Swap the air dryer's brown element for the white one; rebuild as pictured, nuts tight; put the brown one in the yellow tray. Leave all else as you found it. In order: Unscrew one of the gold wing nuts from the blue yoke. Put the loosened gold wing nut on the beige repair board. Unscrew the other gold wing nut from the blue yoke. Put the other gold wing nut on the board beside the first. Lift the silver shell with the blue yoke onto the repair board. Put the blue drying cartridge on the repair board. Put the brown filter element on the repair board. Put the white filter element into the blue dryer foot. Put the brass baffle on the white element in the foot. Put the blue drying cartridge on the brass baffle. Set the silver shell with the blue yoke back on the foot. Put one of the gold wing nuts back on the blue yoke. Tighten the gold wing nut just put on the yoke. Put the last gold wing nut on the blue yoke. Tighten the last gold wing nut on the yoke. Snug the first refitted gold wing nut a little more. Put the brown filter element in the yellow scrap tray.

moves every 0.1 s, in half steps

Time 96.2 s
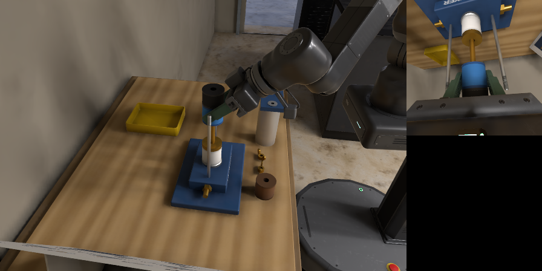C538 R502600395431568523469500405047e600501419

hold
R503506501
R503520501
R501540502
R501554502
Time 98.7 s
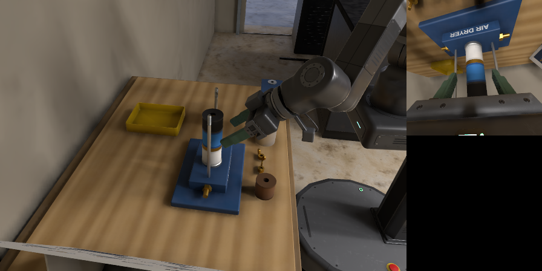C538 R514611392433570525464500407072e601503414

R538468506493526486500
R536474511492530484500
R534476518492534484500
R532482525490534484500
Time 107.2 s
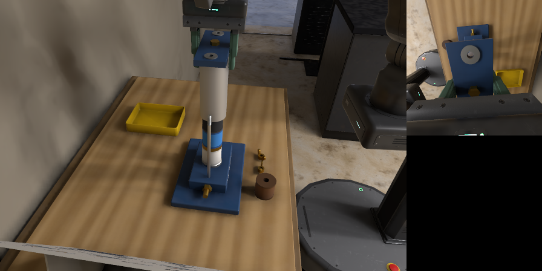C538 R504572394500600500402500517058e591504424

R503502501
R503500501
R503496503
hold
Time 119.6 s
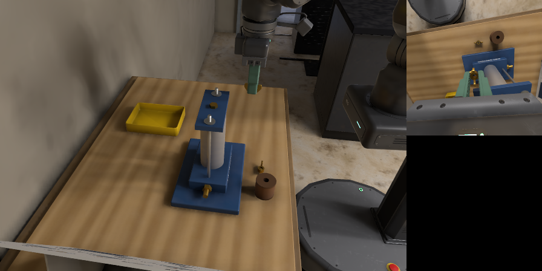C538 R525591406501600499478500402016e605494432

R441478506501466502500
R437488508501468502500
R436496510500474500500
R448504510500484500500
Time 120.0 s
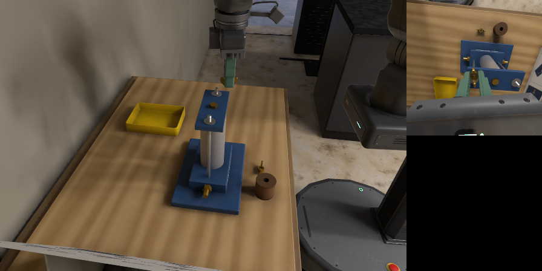C538 R511589407501600500501500400016e595500430

R467504508500492500500
R486500503
R496500501499500503500
hold
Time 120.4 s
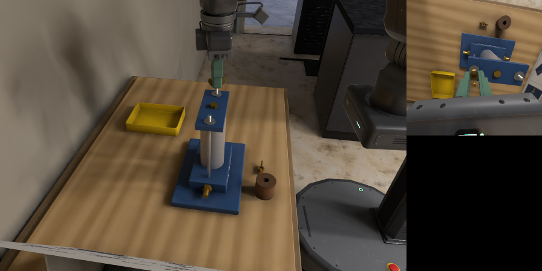C538 R506589408501600500505500400016e592502430

R503498503
hold
R503502501
R503504501
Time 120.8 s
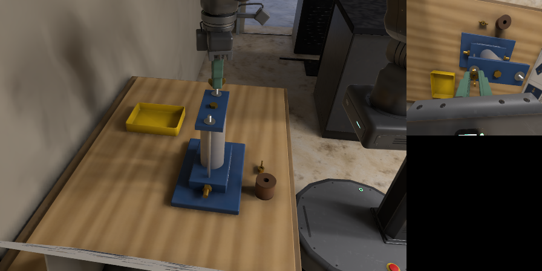C538 R506590408500600500505500400016e592502430

R503506501
R503508501
R503508501
R503508501
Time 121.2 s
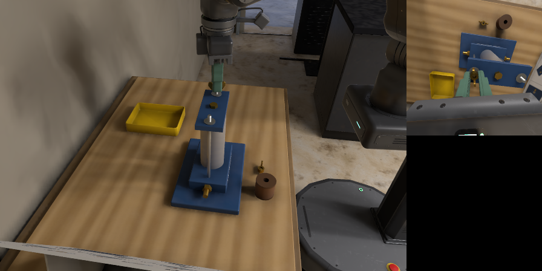C538 R506592408500600500505500400016e591503430

R503506501
R503506501
hold
hold
R503502501500538500500
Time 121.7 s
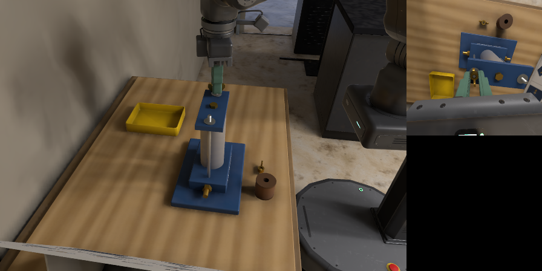C538 R506593408500600500505500400016e591503430

R503502501500578500500
R503502501500592500500
R503502501500594500500
R503500501500594500500
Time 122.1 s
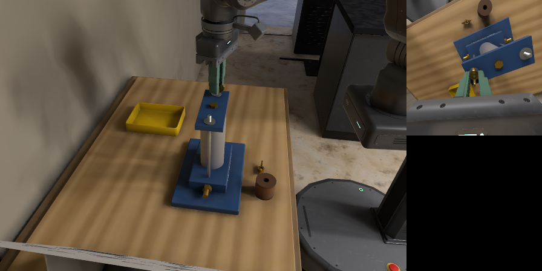C538 R506593408500600500453500412016e591503429

R503502501500588500540
R503500501500556500500
hold
hold
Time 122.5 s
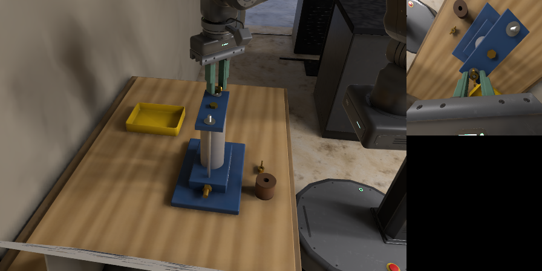C538 R506593408500600500416500446033e591503429

hold
hold
R505496502
R514488510
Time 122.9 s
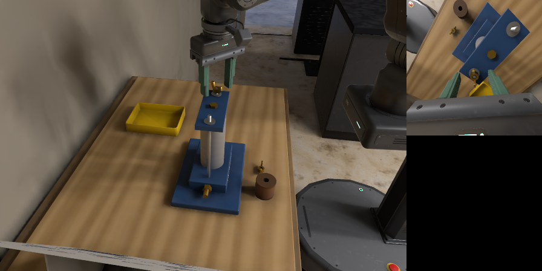C538 R506593408500600500416500446056e591503429

R522480520
R511484532500498500500
R495492540500494500500
R502500542500494500500
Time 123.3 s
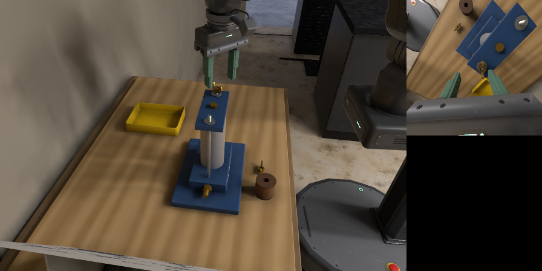C538 R508591414500600500417500444056e593501433

R523500536500494500500
R541496519500492500500
R546496503500492500500
R539498484500492500500
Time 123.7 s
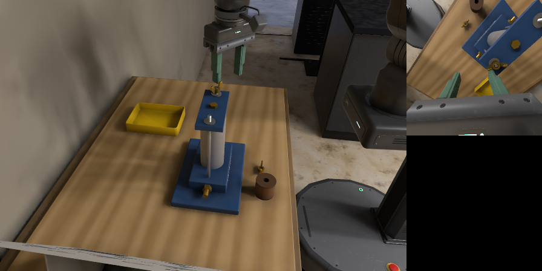C538 R514591418499600500420499440056e599497435

R530498472499492498500
R516500462499492498500
R500500460500494500500
R478500468500494500500
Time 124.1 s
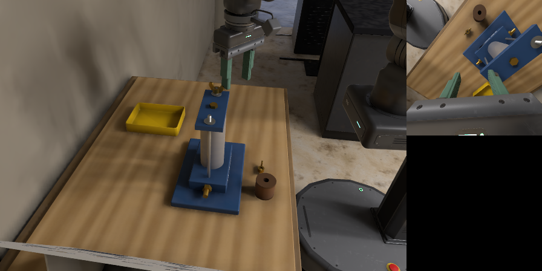C538 R518591412500600500423500436056e600497433

R463500479500492500500
R460500500500492500500
R463500522498492501500
R469498539498492501500
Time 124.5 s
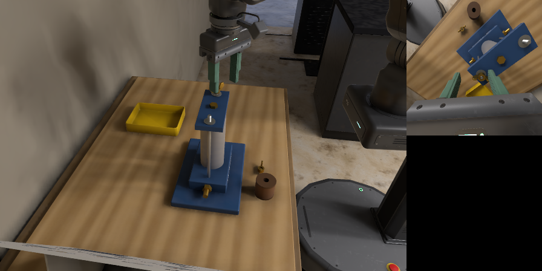C538 R511591409501600500427501432056e594501431

R477498544500494500500
R499498545501494502500
R521498541501494502500
R538496525500492500500
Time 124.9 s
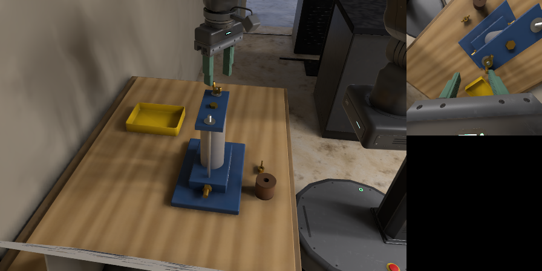C538 R507591417500600500431500428056e594500435

R544498504500492500500
R541498485500494500500
R534498475500494500500
R520498465500492500500
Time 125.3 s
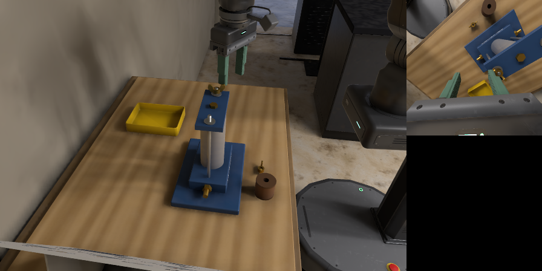C538 R516591416500600500435500424056e600496435

R503500461500492500500
R479500465499492498500
R466500476499492498500
R460500495498492501500
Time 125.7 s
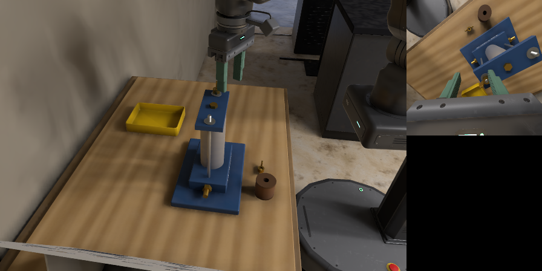C538 R513591410501600501439501421055e596499431

R461500516498492501500
R465498534499494503500
R474498541501494502500
R496498544500492500500
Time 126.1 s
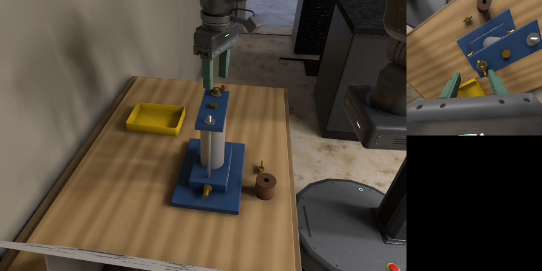C538 R505591415500600500444500417056e591502433

R517500543500492500500
R535498528500494500500
R545498507500494500500
R545498490500492500500
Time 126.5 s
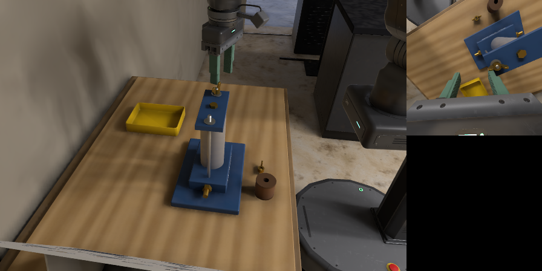C538 R511591420500600499448500415056e596498436

R538498480500492500500
R523498469500492500500
R503498461500492500500
R483500464500492500500
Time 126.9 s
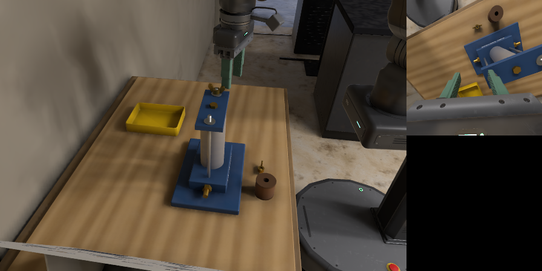C538 R515591414500600500453500412055e599497434

R469500473500494500500
R461500491500494500500
R459500510500492500500
R463500528498492501500
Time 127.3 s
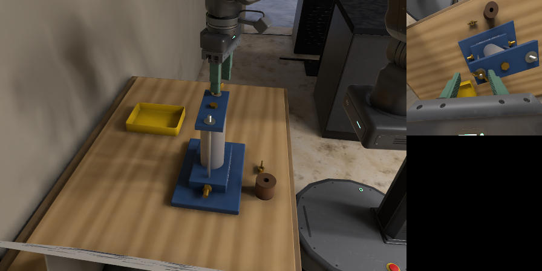C538 R508592411501600501458501409056e592502431

R471498538498494501500
R492498543500494500500
R513498544501492502500
R532498531501492502500
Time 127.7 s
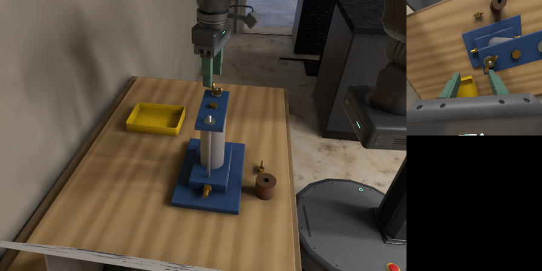C538 R505592419500600500463500407056e591502434

R545498512500494500500
R547498494500494500500
R541498483502492499500
R528498471501492497500
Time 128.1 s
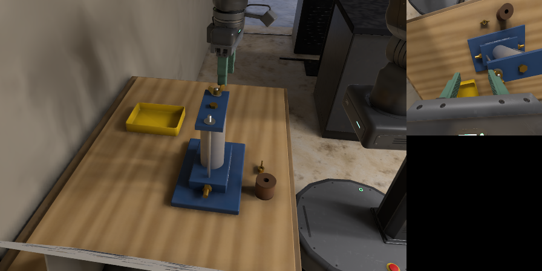C538 R513592419500600500468500405056e598497435

R507498461500492500500
R485500463500492500500
R470500470500492500500
R459500487498492501500
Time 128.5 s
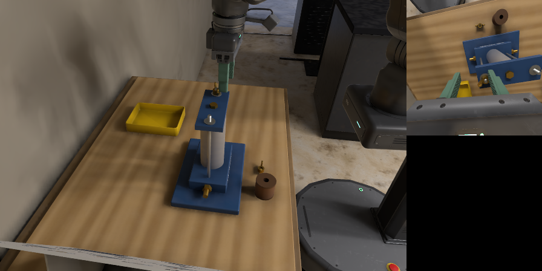C538 R511592412500600501473501404055e595500432

R459498504498494501500
R461498522498494501500
R469498532498494501500
R485498524500496500500
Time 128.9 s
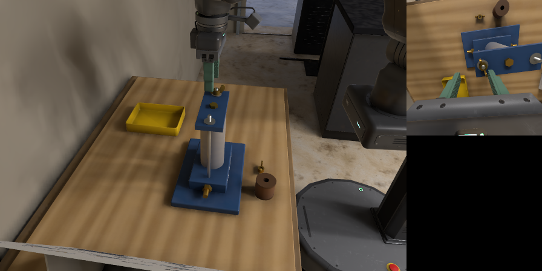C538 R503592414501600499478500402056e589504432

R498498511
R501498504501500502500
hold
R501496504
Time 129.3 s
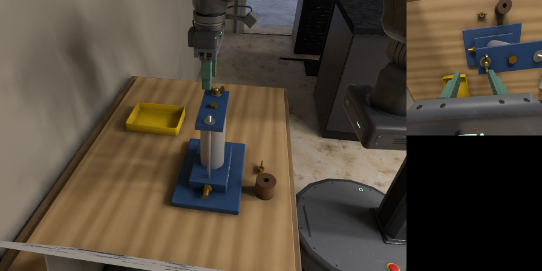C538 R502592415500600500479500402056e589504432

R501484504
R503468503500500500484
R509456501500502500500
R518456496500506500500
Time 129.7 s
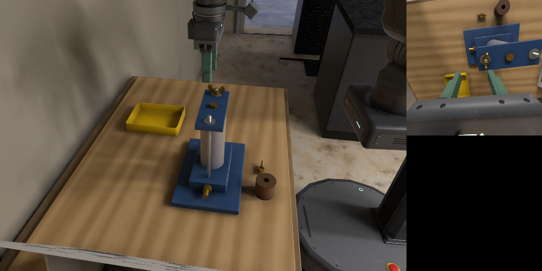C538 R502588416500600500479500402054e590502433

R536466487500514500500
R555478481500522500500
R562490476500530500500
R560500477500536500500
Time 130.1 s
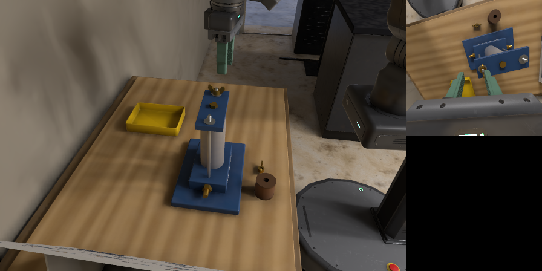C538 R511582412500600500466500406040e599497433

R555510476500538500500
R553518477500538500500
R551524478500538500500
R548530479500538500500
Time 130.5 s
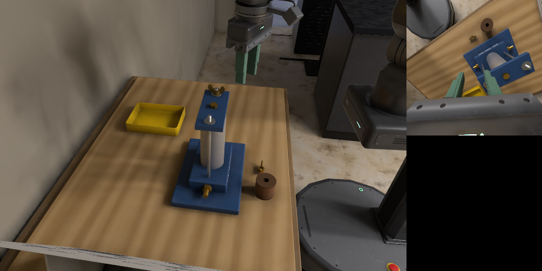C538 R523586406500600500438500421040e606494433

R542536481500536500500
R536542483500536500500
R533546484498538501500
R527550486498538501500
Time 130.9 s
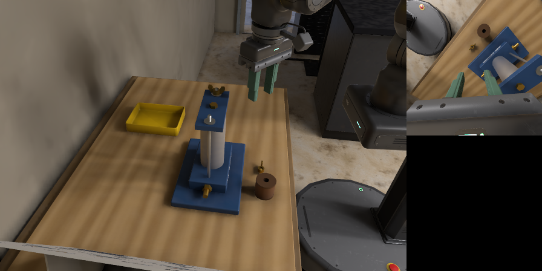C538 R531593402500600500421500439040e608493431

R521554488500538500500
R516558490500536500500
R513558493500536500500
R511556496498538501500
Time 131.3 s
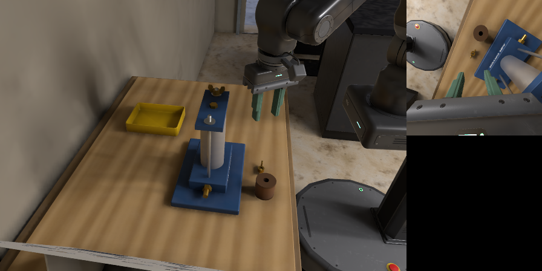C538 R535607399500600500406500467040e605496427

R511558496498538501500
R508558497500536500500
R506558498500536500500
R504558499500538500500
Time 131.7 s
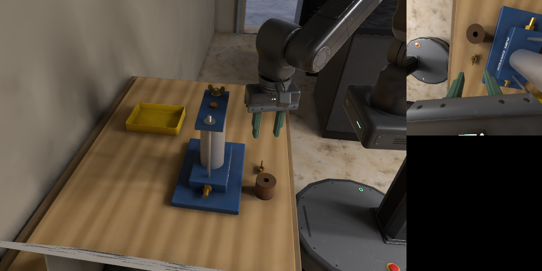C538 R536621398500600500400500495040e600500423

R504564501500536500500
R504568501498530501500
R503556501498518501500
R503538501500508500500
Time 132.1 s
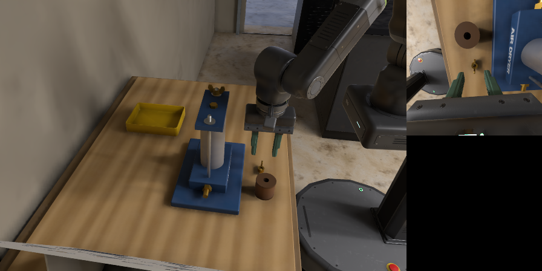C538 R536634397500600500401500516040e594506418

R503518501
hold
hold
R501506502
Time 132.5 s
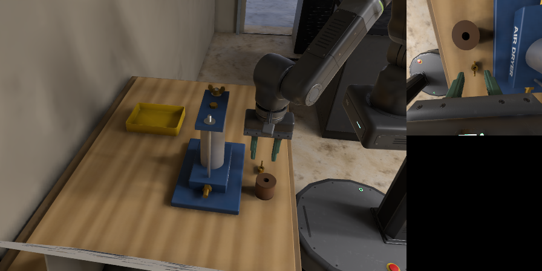C538 R537637397500600500402500517040e592507417

R501518502499502503500
R501534502
R501542502500500500500
R501536502
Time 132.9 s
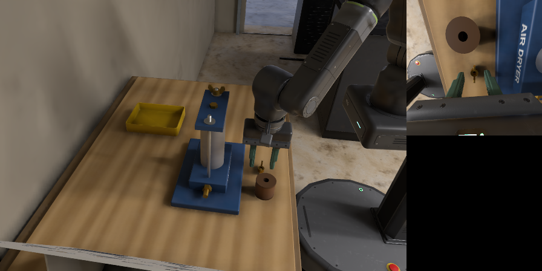C538 R536645397500600500402500518040e589511414

R503522501
R503510503
hold
hold
R503498501500500500460
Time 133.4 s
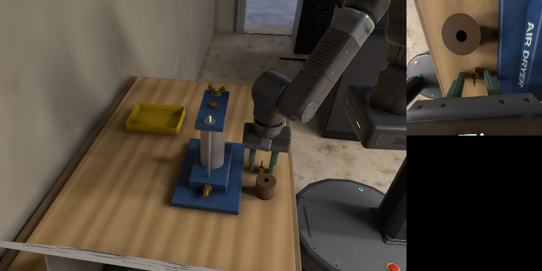C538 R536647398500600500402500518040e587513413

hold
hold
hold
hold
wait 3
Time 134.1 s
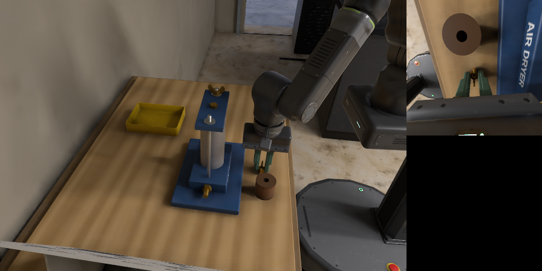C538 R537647398500600500402500518016e587513413

R500484500
R500466500500498500500
R502444499498488501500
R505430496500478500500
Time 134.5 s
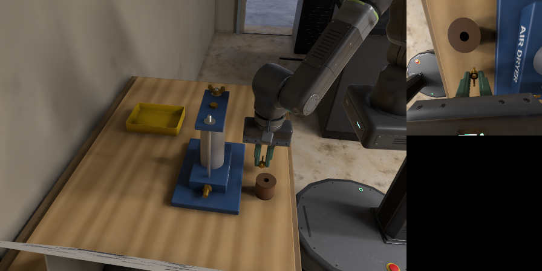C538 R536641397500600500401500514016e591509416

R504430492500470500500
R503442490500466500500
R503448490500464500500
R502450489500462500500
